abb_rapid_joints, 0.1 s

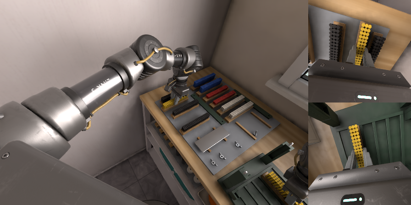R joints 101 40 -133 122 -71 -1 120, 367 -368 53, -21 -23 -95, -73 68 0, 20. L joints 90 -7 -135 39 -64 36 107, 644 128 43, -8 6 -99, 58 81 0, 20. Torso joints 737. Base. Camera 122 29 630, 61 25 -76, 38 -93 0
T_ROB_R: MoveAbsJ [101.5,39.5,-133.0,121.7,-70.5,-1.1,119.9], vmax, fine, tool0;
T_ROB_R: g_MoveTo 20.0;
T_ROB_L: MoveAbsJ [90.1,-6.8,-135.4,39.2,-64.2,35.6,106.7], vmax, fine, tool0;
T_ROB_L: g_MoveTo 20.0;
Set_torso [737.0];
Set_base [0.0,0.0,0.0];

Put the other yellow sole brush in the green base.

T_ROB_R: MoveAbsJ [101.2,39.5,-133.1,121.4,-70.4,-1.4,119.8], vmax, fine, tool0;
T_ROB_R: g_MoveTo 0.1;
T_ROB_L: MoveAbsJ [90.1,-6.9,-135.5,39.1,-64.2,35.7,106.6], vmax, fine, tool0;
T_ROB_L: g_MoveTo 0.0;
